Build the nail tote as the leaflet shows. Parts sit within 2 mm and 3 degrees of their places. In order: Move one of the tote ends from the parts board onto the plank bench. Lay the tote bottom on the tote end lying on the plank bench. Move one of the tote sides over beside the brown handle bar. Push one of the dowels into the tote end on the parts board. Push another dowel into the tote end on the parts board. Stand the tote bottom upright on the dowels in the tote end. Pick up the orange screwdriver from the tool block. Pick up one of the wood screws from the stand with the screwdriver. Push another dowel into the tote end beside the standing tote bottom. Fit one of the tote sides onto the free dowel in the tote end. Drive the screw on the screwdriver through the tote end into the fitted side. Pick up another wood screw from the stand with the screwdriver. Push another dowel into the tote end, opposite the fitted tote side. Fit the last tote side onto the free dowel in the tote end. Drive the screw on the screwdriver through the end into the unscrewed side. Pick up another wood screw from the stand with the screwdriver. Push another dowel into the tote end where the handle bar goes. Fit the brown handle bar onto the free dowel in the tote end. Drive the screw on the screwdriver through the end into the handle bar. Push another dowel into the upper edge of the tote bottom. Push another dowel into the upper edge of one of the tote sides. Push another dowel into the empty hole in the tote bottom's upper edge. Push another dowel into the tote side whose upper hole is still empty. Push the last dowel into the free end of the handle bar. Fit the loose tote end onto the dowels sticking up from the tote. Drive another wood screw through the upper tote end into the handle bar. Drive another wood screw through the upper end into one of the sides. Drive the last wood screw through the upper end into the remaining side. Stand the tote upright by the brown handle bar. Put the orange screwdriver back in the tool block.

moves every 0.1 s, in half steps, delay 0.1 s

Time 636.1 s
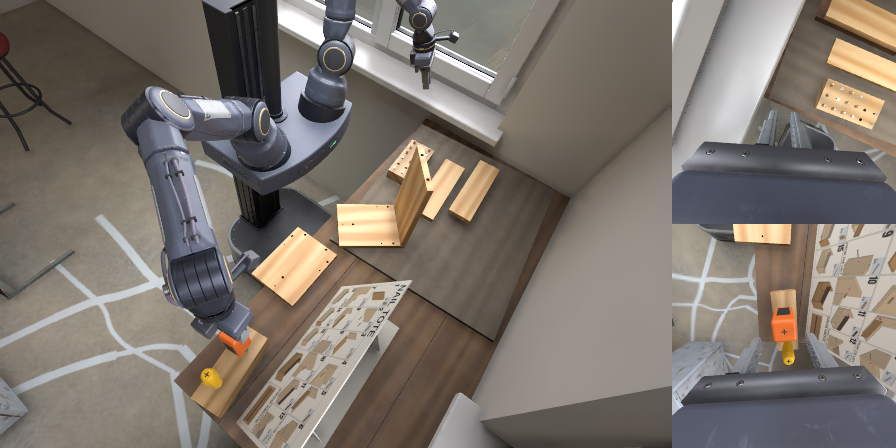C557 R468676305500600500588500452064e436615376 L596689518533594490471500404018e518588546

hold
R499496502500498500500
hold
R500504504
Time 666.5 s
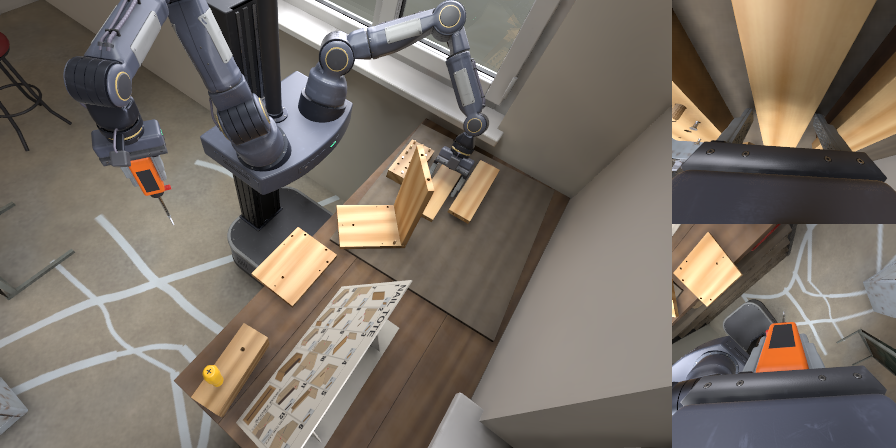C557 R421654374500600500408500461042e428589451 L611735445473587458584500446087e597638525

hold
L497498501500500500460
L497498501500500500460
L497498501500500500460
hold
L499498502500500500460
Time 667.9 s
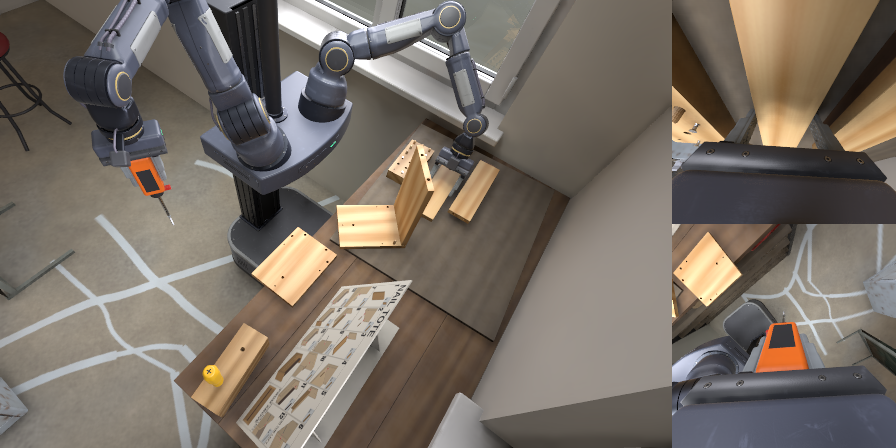C557 R421654374500600500408500461042e428589451 L611735445473587458584500446075e597638525

L498490499
L498478499
L499458502499502497500e490476511
L502442505498504493500e484464515
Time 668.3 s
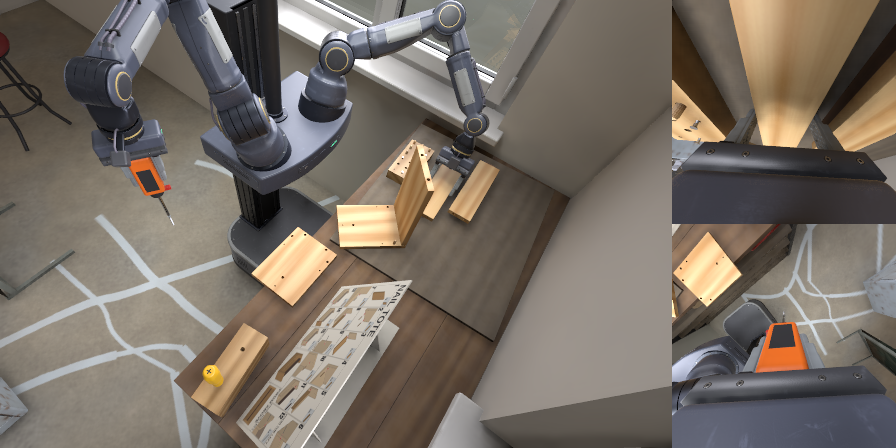C557 R421654374500600500408499461042e428589451 L611734445473587458584500446075e596637525

L511438510499508478500e474448514
L516440514499516463500e467438513
L523444519499522451500
L527450521499526446500
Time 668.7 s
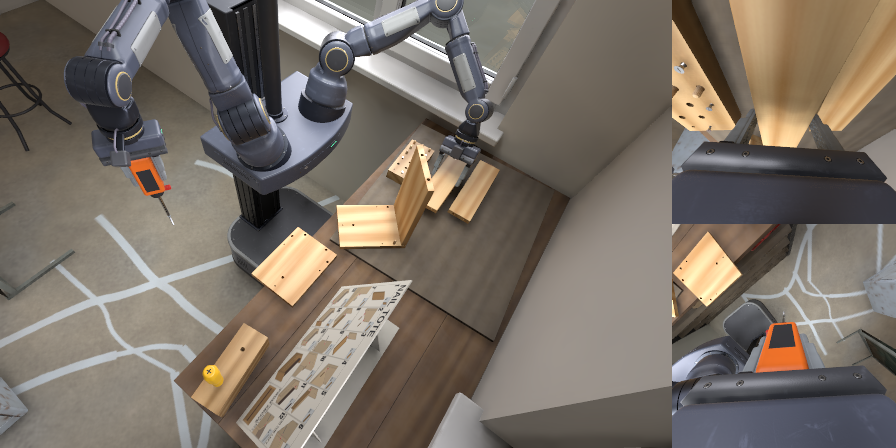C557 R421654374500600500408499461042e428590451 L614722447483590459579488441075e591627528

L528452521497530444500
L527450521497530444500
L524448522496532443500
L520448520496534443500
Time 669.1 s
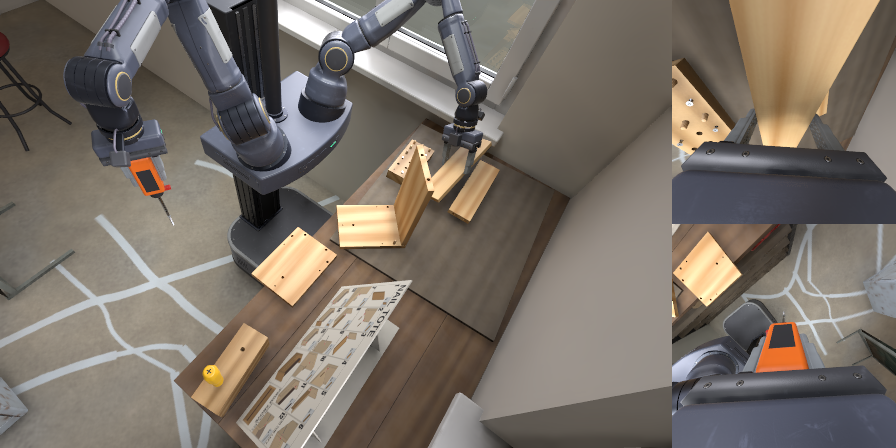C557 R421654374500600500408499461042e428589451 L619712451511590458556460427075e582614531

L516454521497534445500
L512454515499538446500
L506458513500540449500
L503462510499542451500
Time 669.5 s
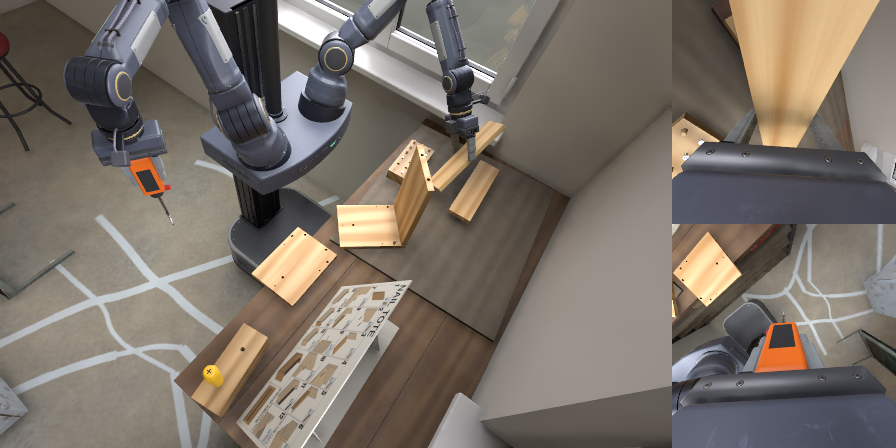C557 R421654374500600500408499461042e428589451 L623703454534580450515443419075e572605534

L496466505498544452500
L492470499500546455500
L488474493501548458500
L483480487500548460500e497500508
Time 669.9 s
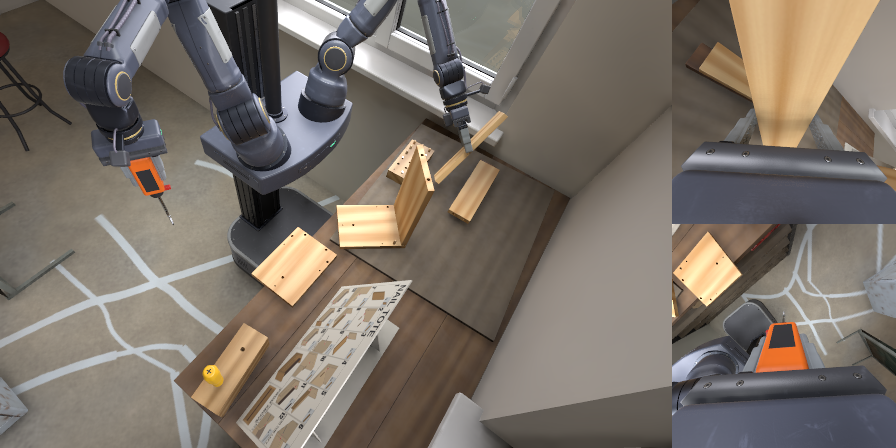C557 R420654374500600500408500461042e428589451 L623696455541567438470446422075e566600535

L479484482500550460500
L474488478502552460500
L472494479504552461500
L469498480501552462500
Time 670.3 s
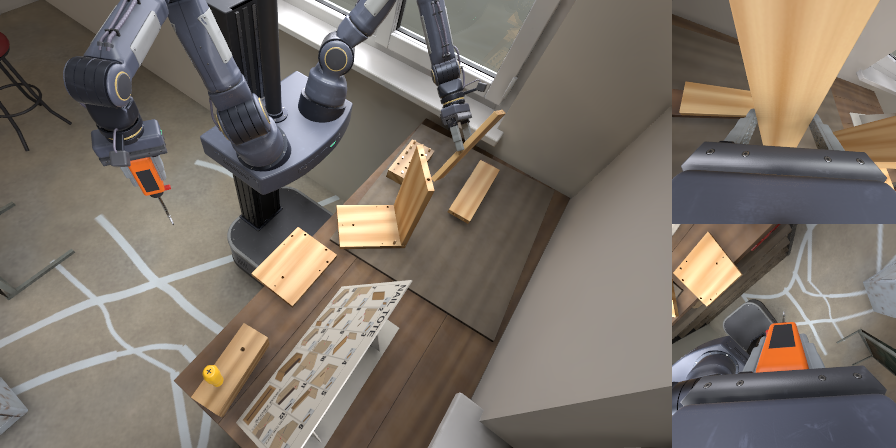C557 R420654374500600500408500461042e428589451 L619692451534556425430462440075e567601536

L466504481501552464500
L464508482502552465500
L462514486504548467500
L463522491502544471500
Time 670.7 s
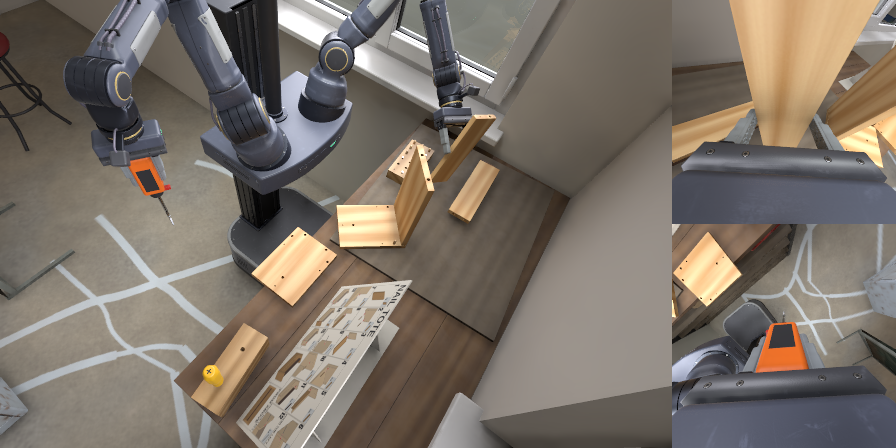C557 R421654374500600500408500461042e428589451 L612693447518551416406485471075e570604536

L476532495501528481500
L488538498501514492500
L496534500
L497526501501502498500
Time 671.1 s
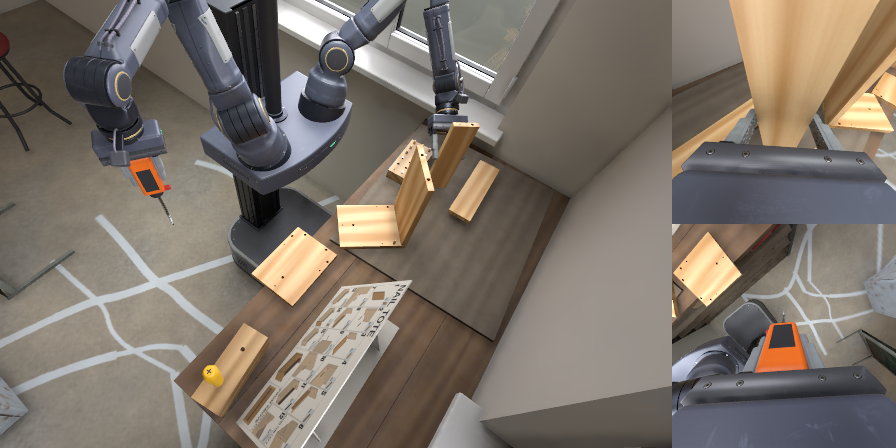C557 R420654374500600500408500461042e428589451 L607699445507550414400499492075e576608535

L499516502
L499510502
L499504502
hold
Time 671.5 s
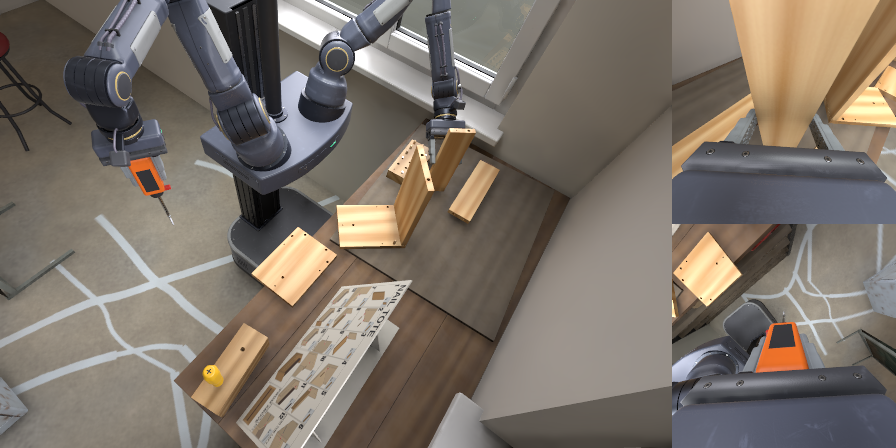C557 R421654374500600500408500461042e428589451 L607704445506550414400500494075e579611535

hold
L497500501500500500525
hold
hold
hold
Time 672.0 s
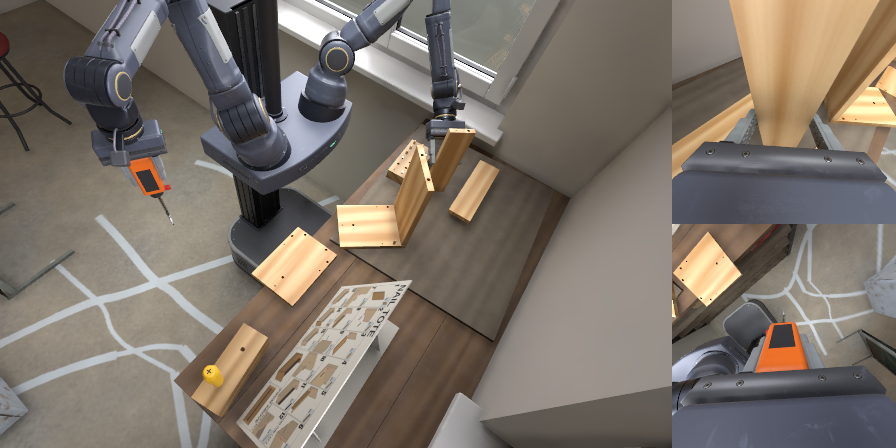C557 R420654374500600500408500461042e428589451 L607704445506550414400500493075e579611535

hold
hold
L499498502
L498492510
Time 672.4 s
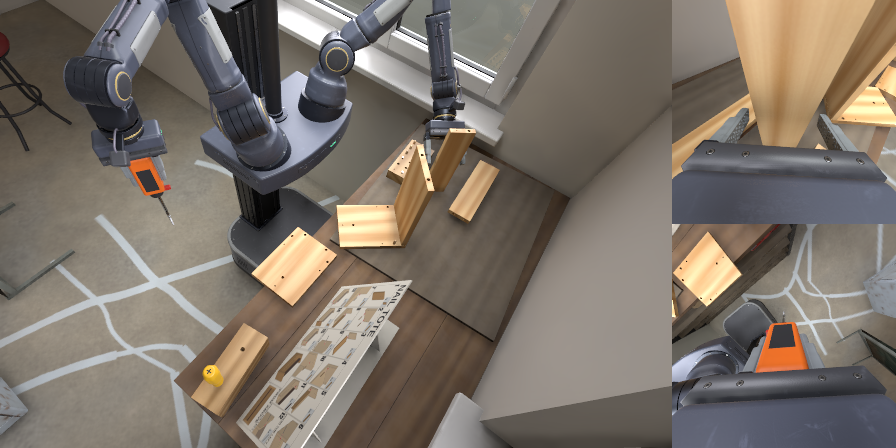C557 R420654374500600500408500461042e428589451 L607704445506550414400500493100e579611535

L499486521
L497476537
L495468547
L495468549501496503500
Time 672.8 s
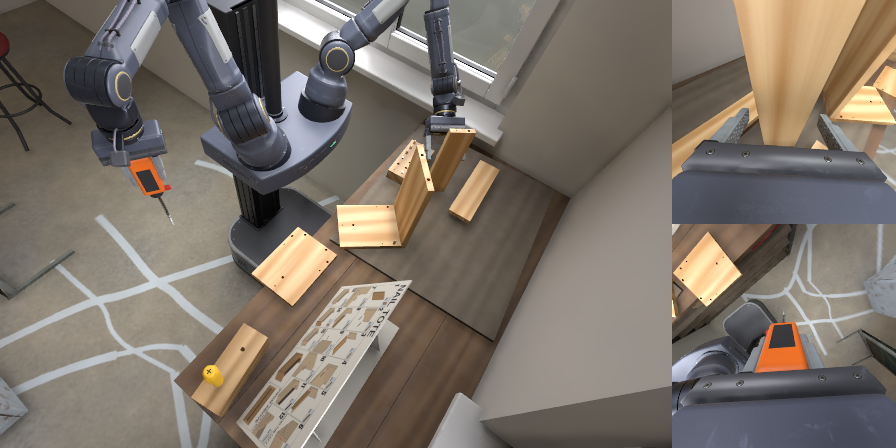C557 R421654374500600500408500461042e428589451 L606702449506550414400500493100e576609536

L491478541506492507460
L487498525513486511460
L482514504518480515460
L479526494521474518460
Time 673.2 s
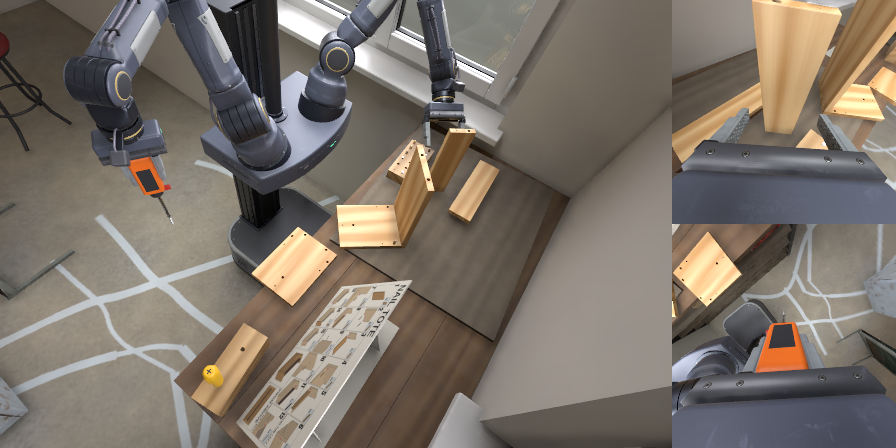C557 R420654374500600500408500461042e428589451 L605698457508554416401496488095e568602539

L477528492523472519460
L477526494523470517470
L477524494523468517500
L475524493524468515500
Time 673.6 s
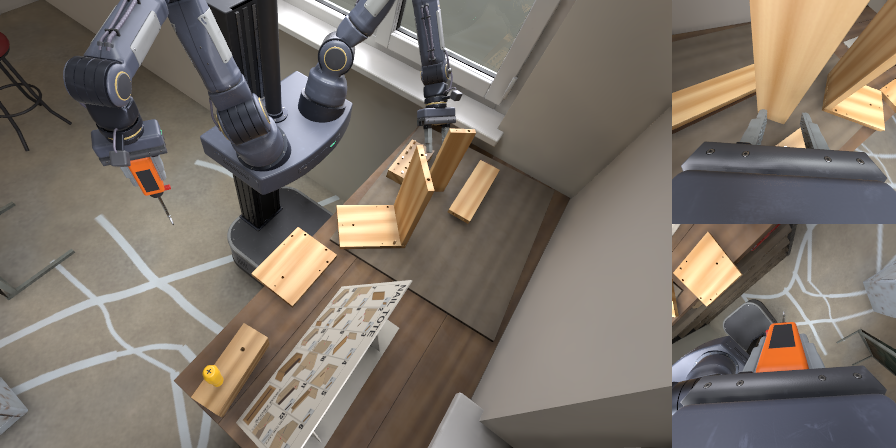C557 R420654374500600500408499461042e428589451 L601703456516568428406487467041e565600535

L477522494522466515500
L477518494521466512500e504502482
L477516494522466510500e510504480
L477514492521464508500
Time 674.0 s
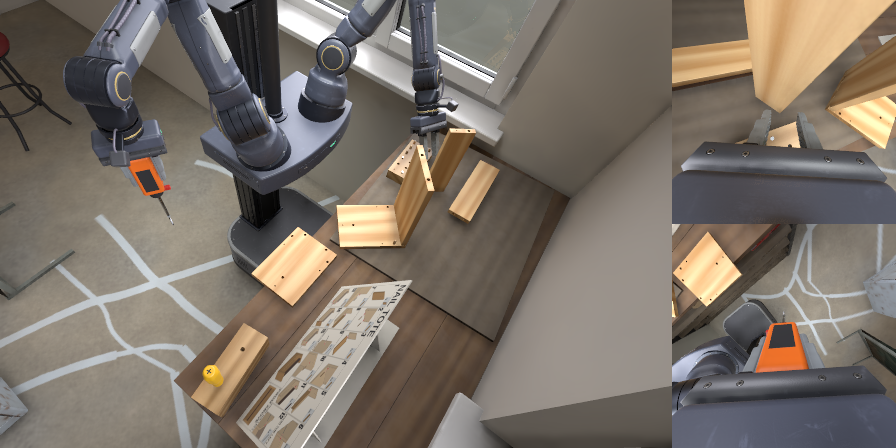C557 R420654374500600500408500461042e428589451 L596708454523580445419485444037e565598531

L477510494521462506500
L477504494519462501500
L477500494516462497500
L479498492514462492500
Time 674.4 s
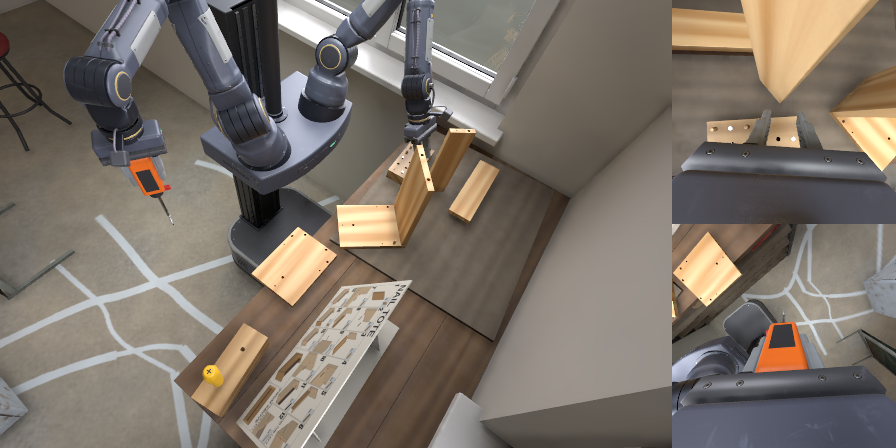C557 R420654374500600500408500461042e428589451 L591710452532588465437492423037e567599523

L481494493510462489500
L484490492508462484500
L488488491505462481500
L493490491500464477500
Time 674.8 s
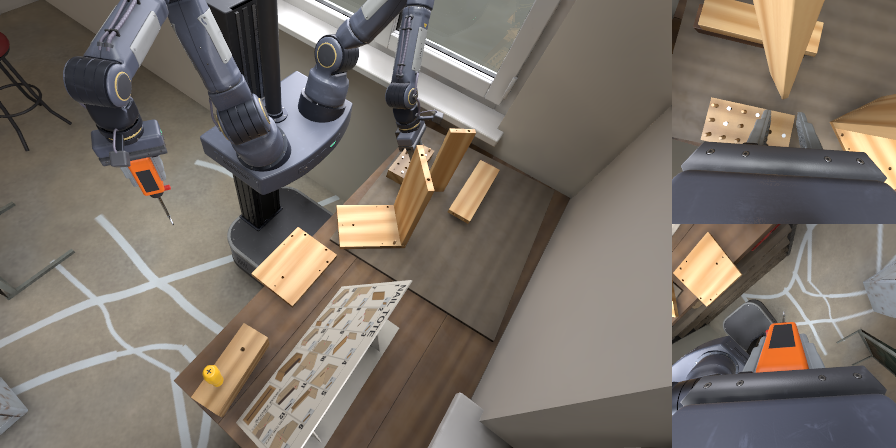C557 R420654373500600500408500461042e428589451 L587709451546587483460503408037e567599512

L497490490499466474500
L502490490496470471500
L505492487495472468500
L507494488492472469500
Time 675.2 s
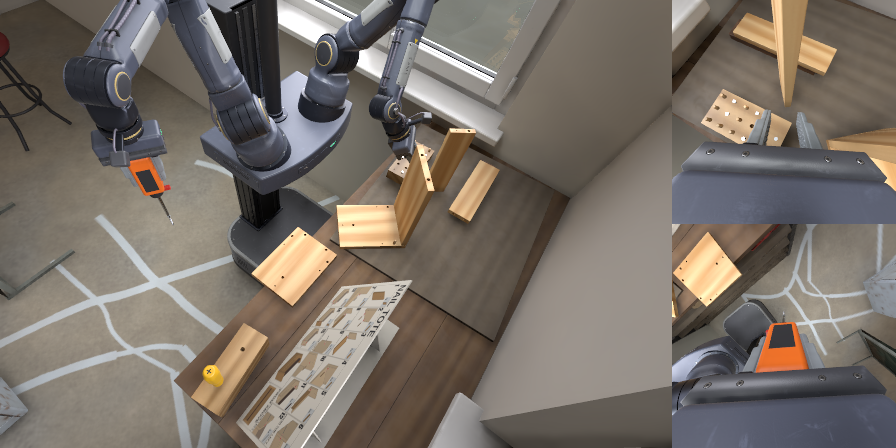C557 R420654373500600500408500461042e428589451 L586707448561579495482507402037e566601498

L509494486490474469500
L517498489491480473500
L525506495493488478500
L528512500496494488500
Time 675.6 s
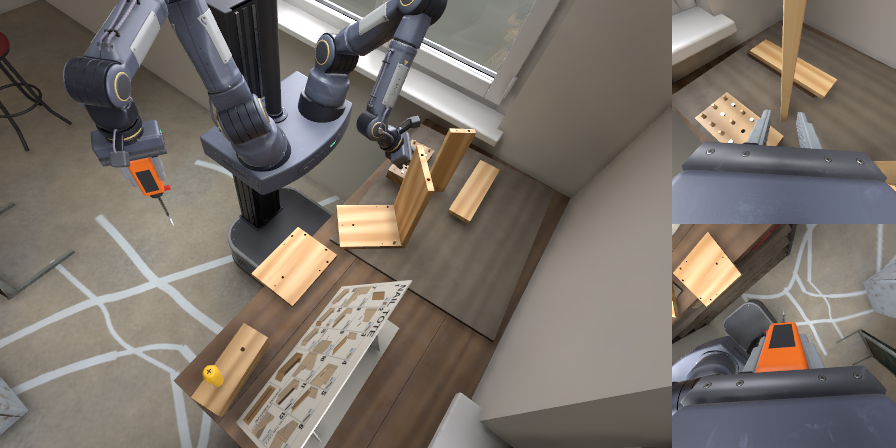C557 R420654373500600500408500461042e428589451 L588706445577563504502503400037e564607483

L525514503498498495500
L514510503
L505504504
hold
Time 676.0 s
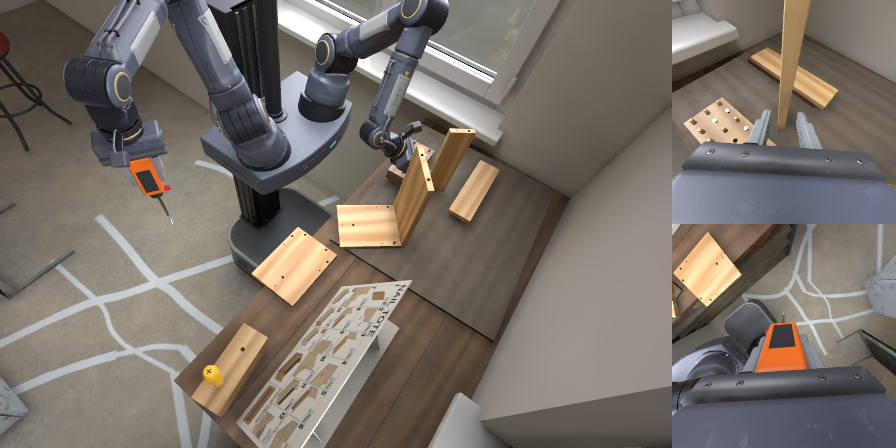C557 R420654373500600500408500461042e428589451 L594709445582557505506500400037e565610480

hold
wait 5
L509504505
L517510506498500499500
L531520507
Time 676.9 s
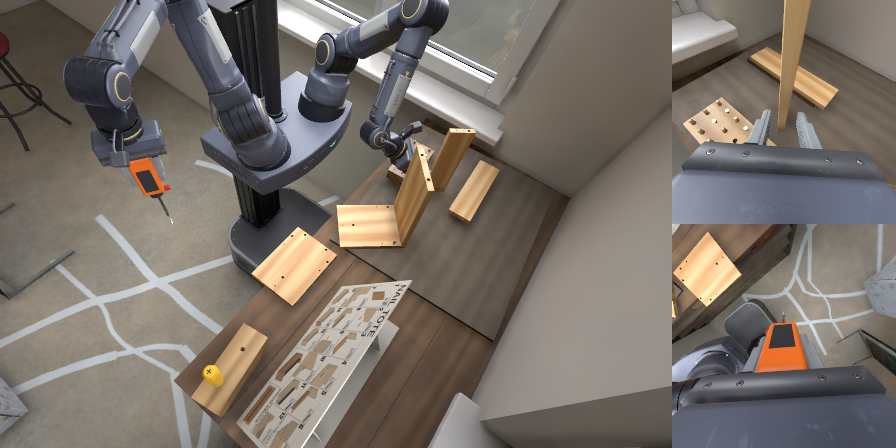C557 R420654373500600500408500461042e428589451 L594709445582557505506500400037e565610480

L540528506
L543530505
L541526505
L531520503
